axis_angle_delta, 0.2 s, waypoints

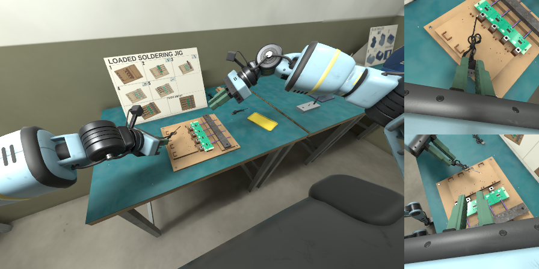R 579 -225 178, 19 74 -65, 97 -25 0, 17. L 568 -24 80, 43 -57 -70, -80 -60 0, 13. Base. Head -23 46. Camera 214 -31 449, 64 -27 -72, -38 -92 0

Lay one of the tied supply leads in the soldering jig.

right position: 0.0 0.0 0.0
left position: 0.4 -0.8 0.2; rotation: 0.00 0.00 -1.00 9.0; gripper: 0.0
base: 0.0 0.0 0.0
